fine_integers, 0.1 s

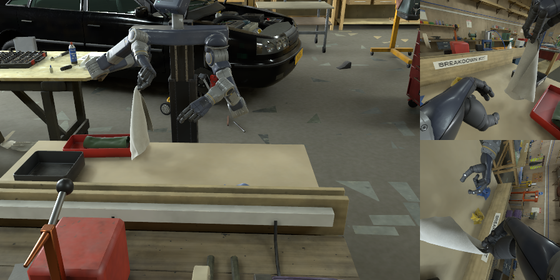R 585 -107 1197, 52 -40 -75, 43 89 -18, 0, tips 15 44 124, 25 45 124, 5 50 124, -10 43 56, -22 42 51. L 550 72 1044, -10 -68 -73, -94 31 -16, 36, tips 15 -22 124, 24 -73 125, 6 -72 126, -10 -40 66, -22 -39 60. Base. Camera 2263 274 1744, -90 -4 -43, -4 100 -1
58473,-10666,119713,4691,24236,-4176,0,1462,4360,12433,2520,4521,12400,452,4953,12450,-980,4264,5571,-2198,4171,5089,55036,7181,104421,14246,-21001,7413,3566,1509,-2168,12402,2378,-7255,12500,623,-7213,12573,-996,-3996,6627,-2159,-3897,5995,0,0,0

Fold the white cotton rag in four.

58450,-10647,119648,3509,24356,-3764,0,1880,7081,11045,1927,3538,11913,457,3805,11739,-995,4205,5590,-2165,4172,5094,55077,6475,103933,14241,-20164,7777,3591,1524,-2077,12423,2382,-7261,12498,631,-7210,12590,-1000,-3994,6635,-2076,-3895,5919,7,-22,-2
